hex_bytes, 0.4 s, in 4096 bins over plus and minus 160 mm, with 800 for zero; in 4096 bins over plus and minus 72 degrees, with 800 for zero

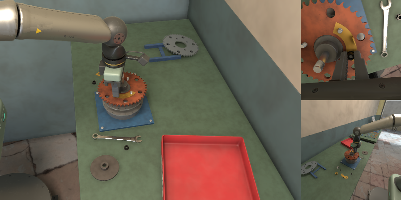R -80 654 653, 0 100 0, -7 0 -100, 11. Camera 777, 3 73 69, 100 -4 0

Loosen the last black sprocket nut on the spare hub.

7FF7FF7FD8008072C7FFF
